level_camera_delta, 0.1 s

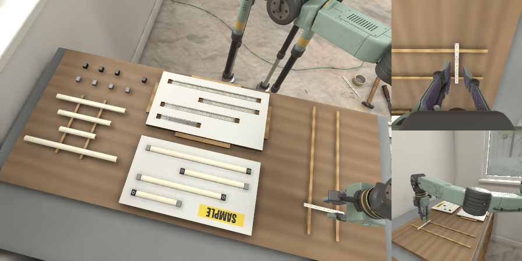R 395 661 43, 0 100 0, -22 0 -97, 26. Base. Camera 737, 3 93 37, 100 -3 0

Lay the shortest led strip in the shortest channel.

R499521500 B500500500
